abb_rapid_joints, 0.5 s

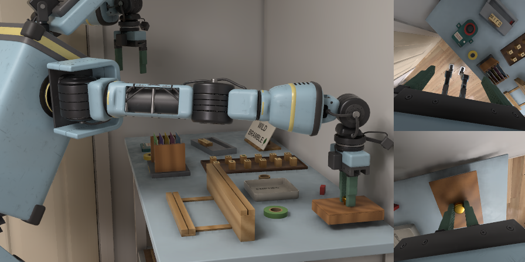R joints -57 114 75 21 103 -86 -12, 428 -787 855, 1 0 -100, -56 -83 0, 22. L joints 151 19 -92 88 -62 98 -109, 481 53 1091, 0 0 -100, 0 -100 0, 110. Torso joints 348. Base. Camera -730 -1455 1317, 69 69 -22, 70 -71 -2
T_ROB_R: MoveAbsJ [-56.7,113.5,74.7,21.1,103.0,-85.8,-11.7], vmax, fine, tool0;
T_ROB_R: g_MoveTo 22.4;
T_ROB_L: MoveAbsJ [150.9,18.6,-91.8,87.9,-62.0,98.5,-109.1], vmax, fine, tool0;
T_ROB_L: g_MoveTo 110.0;
Set_torso [348.4];
Set_base [0.0,0.0,0.0];

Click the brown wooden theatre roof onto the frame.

T_ROB_R: MoveAbsJ [-35.9,105.4,71.4,43.4,91.5,-96.5,1.3], vmax, fine, tool0;
T_ROB_R: g_MoveTo 0.0;
